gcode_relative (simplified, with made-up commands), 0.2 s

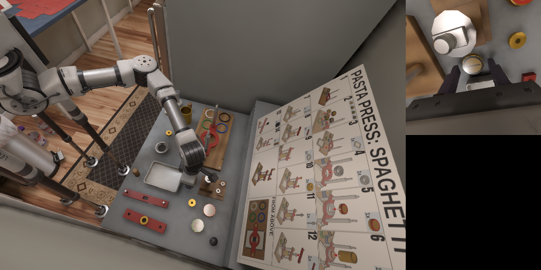R 761 -1 27, -1 1 -100, -1 -100 -1, 58. Camera 834 -251 753, -10 54 -84, 96 27 6

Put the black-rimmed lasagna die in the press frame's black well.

G91 G1 X0.1 Y-0.1 Z-5.9
